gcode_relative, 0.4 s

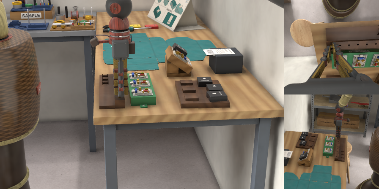R 497 -113 55, 0 0 -100, -8 100 0, 8. Base. Camera 569 -1565 603, 0 93 -36, 100 0 -1

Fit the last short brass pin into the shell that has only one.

G91 G1 X14.0 Y6.8 Z42.8 A0.0 B0.0 C0.0 S0.0
